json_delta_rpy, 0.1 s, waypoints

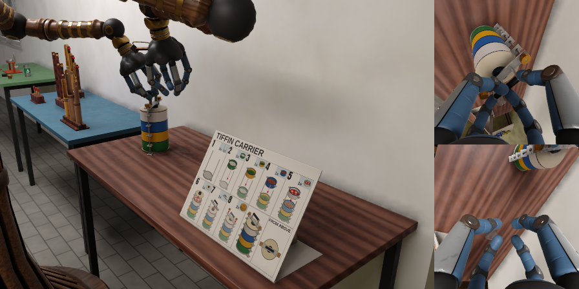R 533 -211 304, 29 2 -96, 85 -47 25, 34, tips 0 -27 179, 27 0 179, 0 26 178, -26 1 178. L 649 16 235, 23 -44 -87, 89 45 0, 62, tips 0 39 179, 9 0 163, 0 -42 179, -9 0 164. Base. Camera -442 -1136 581, 75 57 -34, 60 -80 0

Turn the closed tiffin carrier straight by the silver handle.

{"right": {"position": {"x": 0.0, "y": -0.4, "z": -0.4}, "thumb": {"thumb_x": 0.0, "thumb_y": -0.7, "thumb_z": -0.8}, "index": {"index_x": 0.1, "index_y": -0.1, "index_z": 0.0}, "middle": {"middle_x": -0.1, "middle_y": 0.4, "middle_z": 0.2}, "ring": {"ring_x": -0.3, "ring_y": -0.1, "ring_z": 0.2}}, "left": {"position": {"x": -0.5, "y": -0.4, "z": 8.0}, "grip": 0.24, "thumb": {"thumb_x": 0.0, "thumb_y": -33.8, "thumb_z": -18.5}, "index": {"index_x": -8.6, "index_y": 0.0, "index_z": -4.3}, "middle": {"middle_x": 0.4, "middle_y": 50.5, "middle_z": -30.0}, "ring": {"ring_x": 10.8, "ring_y": 0.0, "ring_z": -5.5}}, "base": {"forward": 0.0, "left": -0.1, "turn_left": 0.0}}
